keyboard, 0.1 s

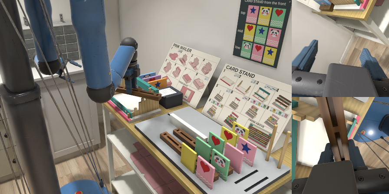R -77 512 1124, 1 100 2, -46 2 -89, 35. L -428 536 1415, 86 50 10, -38 76 -52, 94. Base. Camera 666, 0 44 90, 100 1 0

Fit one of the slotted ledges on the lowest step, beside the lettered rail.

R> a7 f2 w10 e4 x10
